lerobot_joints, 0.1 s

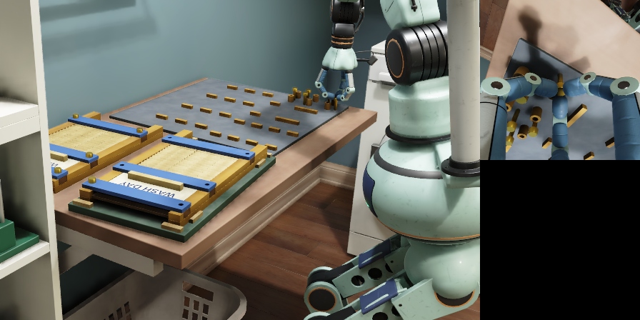R joints 69 27 119 19 31 -156, 119 -402 41, 0 -1 -100, 35 94 -1, 9, tips 0 -12 132, 11 6 132, -11 6 132. Torso joints 186. Base. Camera 148 1351 550, 12 -92 -38, -99 -15 4
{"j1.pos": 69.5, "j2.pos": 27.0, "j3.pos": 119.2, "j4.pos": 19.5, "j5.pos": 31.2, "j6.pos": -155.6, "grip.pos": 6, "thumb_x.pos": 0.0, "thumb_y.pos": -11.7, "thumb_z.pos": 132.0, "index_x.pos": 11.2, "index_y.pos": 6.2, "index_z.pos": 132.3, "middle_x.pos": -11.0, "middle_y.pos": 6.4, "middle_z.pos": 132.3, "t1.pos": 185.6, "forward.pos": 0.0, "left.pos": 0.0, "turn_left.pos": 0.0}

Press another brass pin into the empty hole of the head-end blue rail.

{"j1.pos": 69.6, "j2.pos": 26.4, "j3.pos": 119.2, "j4.pos": 19.2, "j5.pos": 31.7, "j6.pos": -155.4, "grip.pos": 0, "thumb_x.pos": 0.0, "thumb_y.pos": -8.3, "thumb_z.pos": 129.6, "index_x.pos": 4.7, "index_y.pos": 2.6, "index_z.pos": 127.3, "middle_x.pos": -4.5, "middle_y.pos": 2.8, "middle_z.pos": 127.3, "t1.pos": 185.6, "forward.pos": 0.0, "left.pos": -0.1, "turn_left.pos": 0.0}
